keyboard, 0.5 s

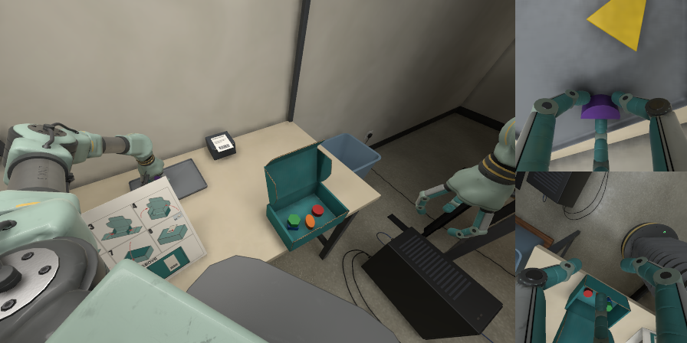R 442 417 245, 0 100 0, -82 0 -57, 60, tips 0 -38 147, 33 19 147, -33 19 147. L -431 657 566, -9 98 18, -83 3 -56, 34, tips 0 25 147, 22 -13 146, -22 -13 147. Base. Camera 679, 0 73 68, 100 0 0

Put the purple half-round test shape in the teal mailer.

L> x21 thumb 0 -10 -4 index -12 7 -6 middle 13 7 -7
